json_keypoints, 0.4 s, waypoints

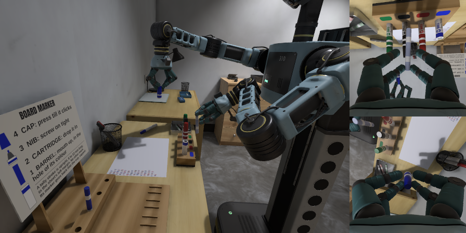R 568 -43 265, 0 0 -100, 91 41 0, 16, tips 19 -16 109, 19 16 109, -19 14 130, -19 -14 129. L 396 7 162, 81 -5 -58, 9 99 4, 30, tips 19 23 131, 19 -23 131, -19 -12 129, -19 12 128. Base. Camera 490 722 415, 1 -94 -34, -100 -3 4
{"right": {"points": [567.9, -43.0, 385.3, 551.4, -50.5, 265.4, 584.1, -35.8, 265.3], "thumb": [18.6, -15.9, 109.1], "index": [18.6, 16.2, 109.0], "middle": [-18.6, 14.3, 129.6], "ring": [-18.6, -14.2, 129.2]}, "left": {"points": [298.4, 13.3, 232.3, 398.0, 32.0, 163.4, 393.4, -18.0, 161.4], "thumb": [18.6, 23.5, 131.3], "index": [18.6, -23.0, 130.8], "middle": [-18.6, -12.2, 128.5], "ring": [-18.6, 12.0, 128.5]}, "base": [0.0, 0.0, 0.000]}

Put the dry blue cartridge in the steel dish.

{"right": {"points": [568.7, -43.1, 384.9, 552.3, -50.1, 264.9, 584.8, -35.2, 264.9], "thumb": [18.6, -16.1, 109.0], "index": [18.6, 16.5, 109.2], "middle": [-18.6, -0.3, 122.8], "ring": [-18.6, 0.1, 122.6]}, "left": {"points": [332.4, -61.7, 239.6, 419.2, -69.8, 153.4, 398.5, -115.4, 151.4], "index": [18.6, -22.9, 131.6], "middle": [-18.6, -6.1, 126.0], "ring": [-18.6, 5.9, 126.0]}, "base": [0.3, 0.2, 0.000]}
